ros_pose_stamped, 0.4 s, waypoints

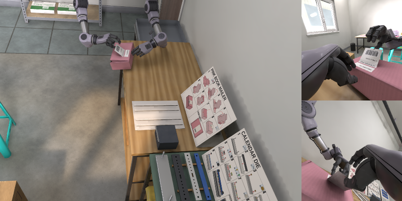R 388 -148 947, 45 74 -50, 25 43 87, 42, tips 16 20 123, 23 77 125, 5 77 125, -11 40 66, -27 38 59. L 452 -35 904, -35 -52 -78, -50 81 -31, 21, tips 11 -26 126, 22 -62 126, 5 -62 126, -11 -40 66, -27 -38 60. Base. Camera 1795 -677 2039, -57 37 -73, 40 90 14
right_pose: {position: {x: 0.3878, y: -0.1479, z: 0.9470}, orientation: {x: 0.231, y: 0.835, z: 0.481, w: 0.137}}
right_gripper: {position: 0.0421}
right_thumb: {thumb_x: 0.0157, thumb_y: 0.0196, thumb_z: 0.1230}
right_index: {index_x: 0.0232, index_y: 0.0766, index_z: 0.1252}
right_middle: {middle_x: 0.0050, middle_y: 0.0767, middle_z: 0.1250}
right_ring: {ring_x: -0.0113, ring_y: 0.0402, ring_z: 0.0659}
right_little: {little_x: -0.0271, little_y: 0.0378, little_z: 0.0590}
left_pose: {position: {x: 0.4517, y: -0.0353, z: 0.9037}, orientation: {x: 0.212, y: -0.919, z: 0.226, w: 0.244}}
left_gripper: {position: 0.0210}
left_thumb: {thumb_x: 0.0107, thumb_y: -0.0258, thumb_z: 0.1256}
left_index: {index_x: 0.0218, index_y: -0.0620, index_z: 0.1257}
left_middle: {middle_x: 0.0050, middle_y: -0.0616, middle_z: 0.1256}
left_ring: {ring_x: -0.0113, ring_y: -0.0402, ring_z: 0.0664}
left_little: {little_x: -0.0270, little_y: -0.0375, little_z: 0.0598}
base: {forward: 0.0000, left: 0.0000, turn_left: 0.000}

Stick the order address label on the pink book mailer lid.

right_pose: {position: {x: 0.3872, y: -0.1493, z: 0.9478}, orientation: {x: 0.229, y: 0.835, z: 0.483, w: 0.134}}
right_gripper: {position: 0.0483}
right_thumb: {thumb_x: 0.0157, thumb_y: 0.0136, thumb_z: 0.1240}
right_index: {index_x: 0.0237, index_y: 0.0774, index_z: 0.1251}
right_middle: {middle_x: 0.0050, middle_y: 0.0775, middle_z: 0.1249}
right_ring: {ring_x: -0.0115, ring_y: 0.0397, ring_z: 0.0653}
right_little: {little_x: -0.0274, little_y: 0.0378, little_z: 0.0591}
left_pose: {position: {x: 0.4509, y: -0.0359, z: 0.9039}, orientation: {x: 0.212, y: -0.919, z: 0.226, w: 0.244}}
left_gripper: {position: 0.0157}
left_thumb: {thumb_x: 0.0148, thumb_y: -0.0318, thumb_z: 0.1246}
left_index: {index_x: 0.0216, index_y: -0.0622, index_z: 0.1258}
left_middle: {middle_x: 0.0050, middle_y: -0.0617, middle_z: 0.1257}
left_ring: {ring_x: -0.0113, ring_y: -0.0402, ring_z: 0.0665}
left_little: {little_x: -0.0270, little_y: -0.0375, little_z: 0.0599}
base: {forward: 0.0001, left: 0.0001, turn_left: 0.000}
